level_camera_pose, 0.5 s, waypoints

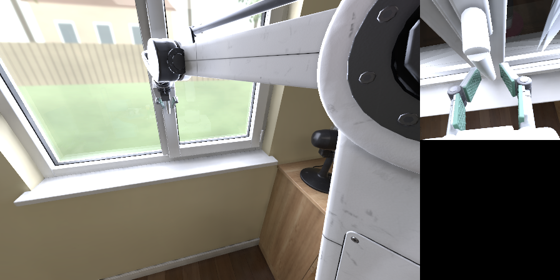R -192 182 676, -16 72 68, 97 0 23, 32. Base. Head -14 28. Camera 1569, 0 47 88, 100 0 0
R452546419484572568597500523032 B500500500 E500500

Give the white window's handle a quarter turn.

R452546419484572568597500523000
